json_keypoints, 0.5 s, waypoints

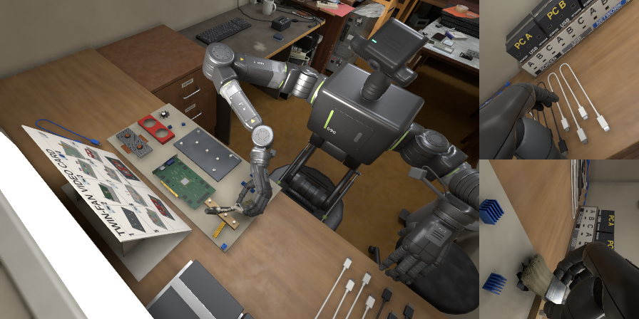R 547 -89 853, 76 -13 -64, 18 98 1, 33, tips 15 23 124, 21 71 125, 4 70 125, -13 67 122, -28 68 109. L 421 282 957, 0 0 -100, -100 0 0, 96, tips 15 12 123, 21 -106 124, 4 -106 125, -13 -107 122, -28 -104 102. Base. Camera 829 60 1531, -48 -33 -81, -66 75 9
{"right": {"points": [456.0, -73.2, 929.8, 541.9, -114.6, 852.4, 551.3, -62.9, 853.0], "thumb": [14.9, 22.5, 124.2], "index": [21.1, 70.6, 124.8], "middle": [3.7, 69.6, 125.3], "ring": [-12.8, 66.9, 121.7], "little": [-27.7, 67.5, 109.4]}, "left": {"points": [421.1, 282.5, 1077.0, 362.7, 282.3, 957.2, 478.7, 282.3, 956.9], "thumb": [15.1, 12.0, 123.1], "index": [21.1, -105.7, 124.2], "middle": [4.0, -106.2, 125.3], "ring": [-12.5, -106.9, 121.5], "little": [-28.1, -104.4, 102.2]}, "base": [0.0, 0.0, 0.000]}

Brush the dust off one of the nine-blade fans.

{"right": {"points": [452.5, -87.2, 928.2, 539.2, -122.4, 850.8, 546.3, -85.8, 851.1], "thumb": [15.8, 51.5, 115.2], "index": [20.7, 56.1, 121.1], "middle": [4.1, 57.8, 120.5], "ring": [-12.2, 63.2, 120.8], "little": [-27.6, 67.4, 109.4]}, "left": {"points": [420.3, 282.3, 1077.2, 362.1, 282.2, 957.3, 478.1, 282.2, 957.1]}, "base": [-0.1, 0.0, 0.000]}
